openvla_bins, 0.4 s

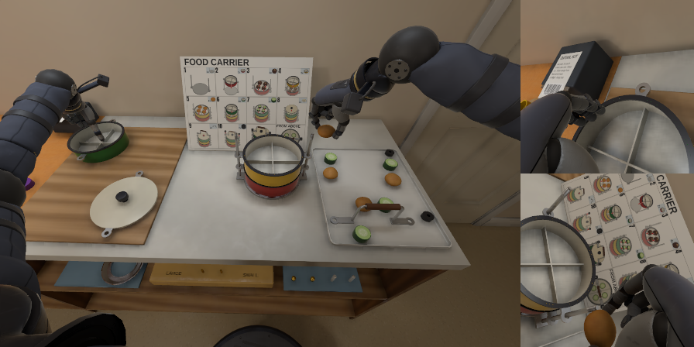R 159 -107 517, 15 55 82, -70 -53 49, 22, tips 15 20 124, 15 70 126, 6 44 68, -10 41 61, -21 40 55. L -560 -148 728, 0 67 74, 70 53 -48, 96, tips 15 15 121, 21 -109 122, 4 -109 124, -12 -110 120, -28 -107 100. Base. Head 12 48. Camera 1382, 0 -67 -74

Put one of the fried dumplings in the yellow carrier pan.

73 102 154 129 128 128 18 127 131 127 128 125 127 128 128 129 128 128 128 128 128 128 128 128 128 128 128 128 255 128 128 128 128 128 128 128 128 128 128 128 128 128 128 128 128 128 128 128 128
